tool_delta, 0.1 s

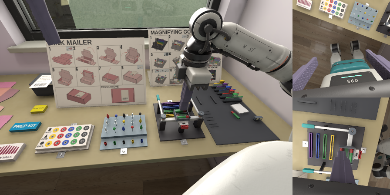R 132 320 331, 0 100 0, 5 0 -100, 0. L -151 28 96, 0 100 0, 84 0 55, 128. Base. Head -33 40. Camera 414, 0 64 76, 100 0 0

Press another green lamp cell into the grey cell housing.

R536496488500500522516 L499500500500500500500 B500500500 E500500
